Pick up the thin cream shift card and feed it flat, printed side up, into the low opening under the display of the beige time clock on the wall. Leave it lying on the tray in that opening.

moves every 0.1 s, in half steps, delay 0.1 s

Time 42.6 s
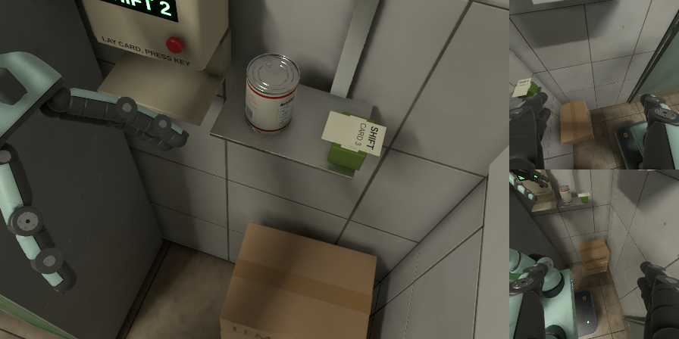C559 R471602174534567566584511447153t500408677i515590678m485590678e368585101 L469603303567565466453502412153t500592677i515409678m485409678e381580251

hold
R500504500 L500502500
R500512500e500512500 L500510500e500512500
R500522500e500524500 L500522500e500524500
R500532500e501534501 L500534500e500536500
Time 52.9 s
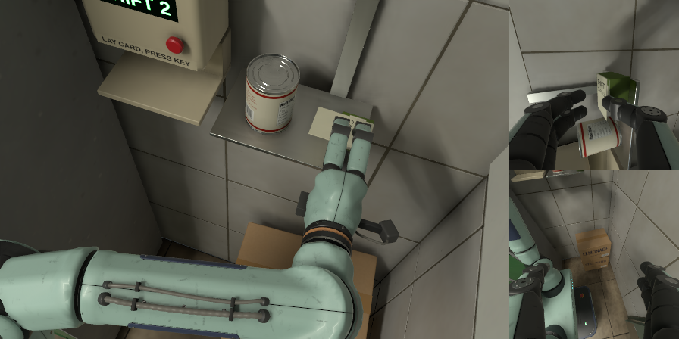C559 R471652173533567566584511447153t500408677i515590678m485590678e368635101 L538636343528525593493597476026t500525677i515477678m485477678e433628284

L465536507504508499500
L482524507
hold
hold
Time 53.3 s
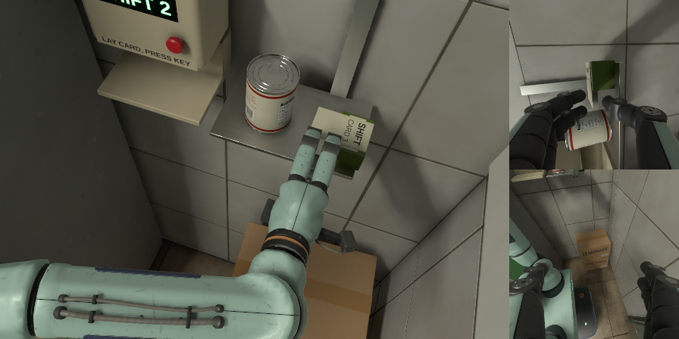C559 R471652174533567566584511447153t500408677i515590678m485590678e368635101 L531643344532522592493598479026t500525677i515477678m485477678e420625279

hold
L500500500
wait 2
L504500516500502500500t500497500i500502500m500502500
L509502533t500495500i500505500m500505500
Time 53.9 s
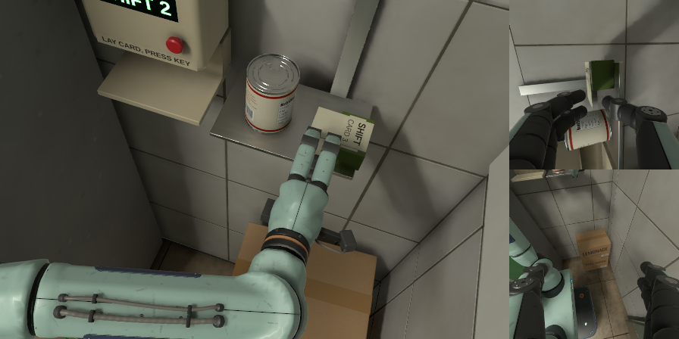C559 R471652174534567566584511447153t500408677i515590678m485590678e368635101 L531643344532523592492597479026t500525677i515477678m485477678e420625279

L511504540500504500500t500495500
L511504537t500495500i500505500m500505500
L505502523t500495500i500505500m500505500
Lt500495500i500505500m500505500
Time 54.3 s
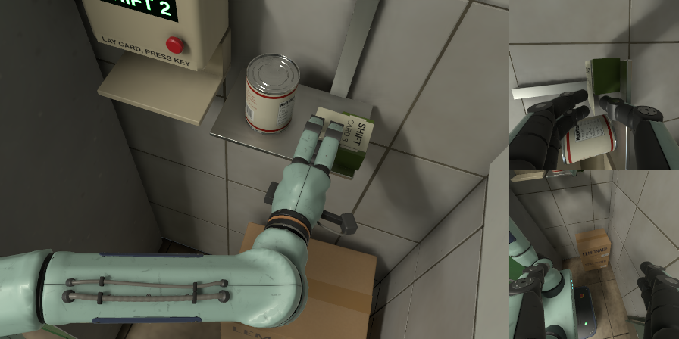C559 R471652174534567566584511447153t500408677i515590678m485590678e368635101 L533643351534523591492597479017t500520677i515481678m485481678e421626280

Lt500495500i500505500m500505500
Lt500495500i500505500m500505500
Lt500495500i500505500m500505500
Lt500495500i500505500m500505500
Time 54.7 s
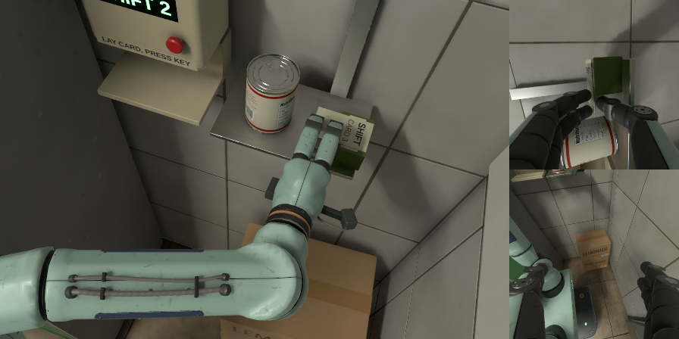C559 R471652174534567566584511447153t500408677i515590678m485590678e368635101 L533643352534523591492597479004t500513677i515487678m485487678e421626280

Lt500496500i500501500m500505500
Lt500497498i500504498m500503498
Lt500493496i500507497m500505497
Lt500489494i500510495m500508496
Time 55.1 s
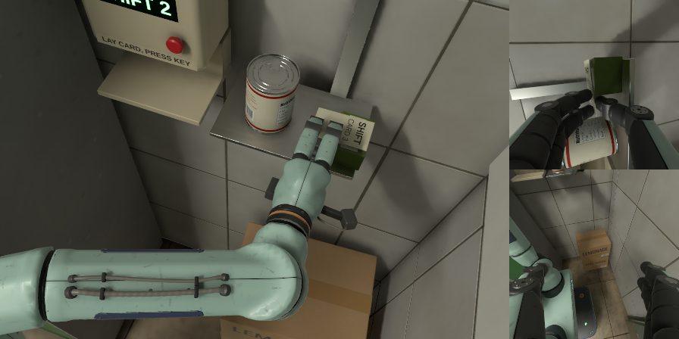C559 R471652174534567566584511447153t500408677i515590678m485590678e368635101 L533643352534523591492597479000t500511677i515488679m485490678e421626280

hold
hold
Li500509497
hold
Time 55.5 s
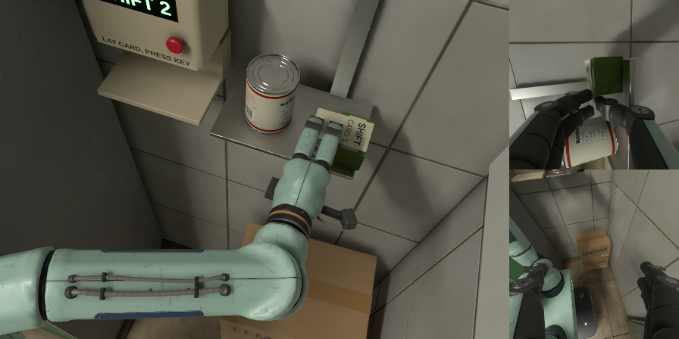C559 R471652174534567566584511447153t500408677i515590678m485590678e368635101 L533643352534523591492597479000t500510676i515489678m485490678e421626280

hold
Le498502507
hold
L500496500
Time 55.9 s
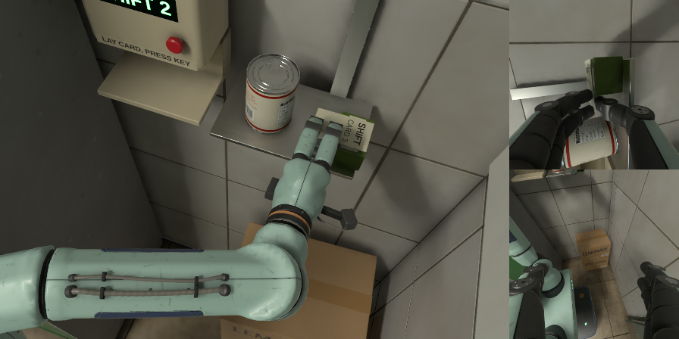C559 R471652173534567566584511447153t500408677i515590678m485590678e368635101 L533643352534522591492597479000t500510676i515489678m485490678e421626281

L500484500504500499500
L496474493506500497500e496500504
L486476477506498497500
L472484457
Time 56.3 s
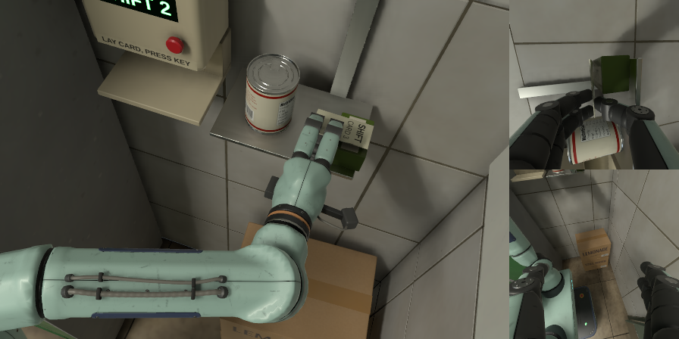C559 R471652174533567566584511447153t500408677i515590678m485590678e368635101 L532639350534519592493598482000t500510675i515490678m485490678e420626281

L458492434501498499500
L442496426501498499500
L423502438
L409506463500498500500
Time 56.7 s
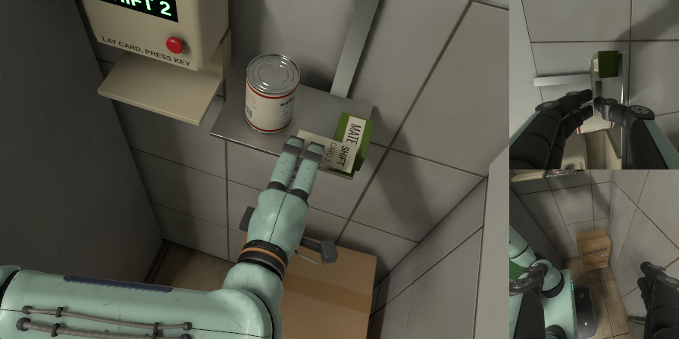C559 R471652173533567566584511447153t500408677i515590678m485590678e368635101 L520639336534517593494598484000t500510675i515490678m485490678e408625277

L401510499500498500500
L401512524
L401514535
L401512538
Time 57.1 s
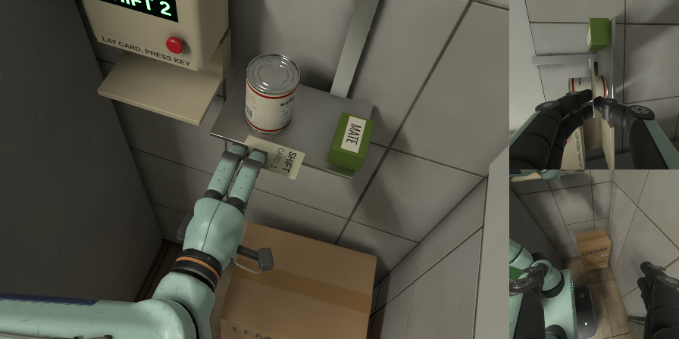C559 R471652174533567566584511447153t500408677i515590678m485590678e368635101 L501641338533517593495599484000t500510675i515490678m485490678e392628273

L401512538
L401512538
L401512538
L402512537
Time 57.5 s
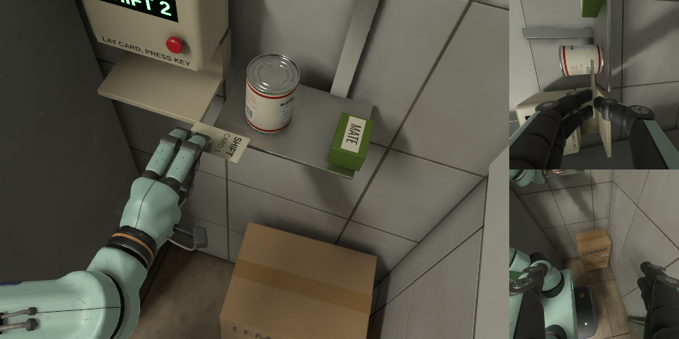C559 R471652174533567566584511447153t500408677i515590678m485590678e368635101 L480643346533517593495599484000t500510675i515490678m485490678e371636270

L402514537
L402514537e422562492
L408512534e428566506
L419510531e441562505
